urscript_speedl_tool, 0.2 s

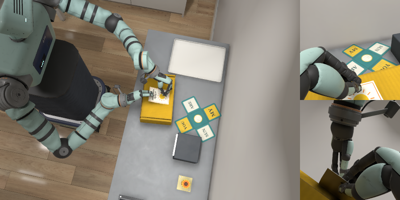R 1 1168 358, 87 46 16, 47 -88 -3, 0, tips 11 33 104, 17 43 104, 4 43 104. L 67 1155 357, 4 82 -57, -100 -1 -7, 0, tips 12 -34 104, 18 -42 105, 4 -41 105. Base. Camera 1280, 0 96 27, 100 0 0

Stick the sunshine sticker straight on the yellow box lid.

speedl(in_tool([0.000, 0.000, 0.000, 0.00, 0.00, 0.00]), a=5) # right
rq_move(255) # right
set_thumb([0.000, 0.000, 0.000]) # right
set_index([0.000, 0.000, 0.000]) # right
set_middle([0.000, 0.000, 0.000]) # right
speedl(in_tool([0.000, 0.009, 0.082, 0.00, 0.00, 0.00]), a=5) # left
rq_move(255) # left
set_thumb([0.000, 0.000, 0.000]) # left
set_index([0.000, 0.000, 0.000]) # left
set_middle([0.000, 0.000, 0.000]) # left
set_base([0.000, 0.000, 0.00])
